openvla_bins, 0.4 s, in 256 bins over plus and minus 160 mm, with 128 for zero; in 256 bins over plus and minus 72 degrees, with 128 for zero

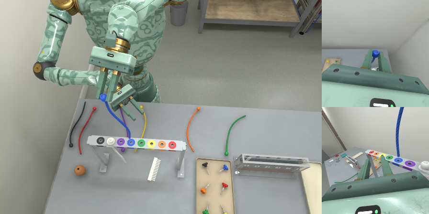R -92 29 837, 67 70 -26, -74 58 -34, 30. L -152 -30 580, -25 97 5, -95 -26 17, 18. Base. Camera 1109, 0 -51 -86

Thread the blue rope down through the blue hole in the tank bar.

128 128 128 128 128 128 70 128 132 132 128 128 128 0 128 128 128
